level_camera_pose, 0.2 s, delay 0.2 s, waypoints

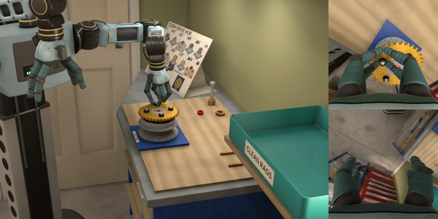R -278 413 1046, 0 100 0, 72 0 69, 112, tips 19 -66 131, 19 66 131, -19 66 131, -19 -66 131. L -20 648 1515, 5 100 5, 75 0 -66, 0, tips 19 8 129, 19 -8 129, -19 -16 131, -19 14 130. Base. Camera 785, 0 41 91, 100 0 0
R430603511500600500572500569112t500500500i500500500m500500500r500500500 L495662629505600505575500434000t500500500i500500500m500500500r500500500 B500500500

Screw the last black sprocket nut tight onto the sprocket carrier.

R431603511 L497662624507600498474500403000t500495498i500509495m500519493r500485494
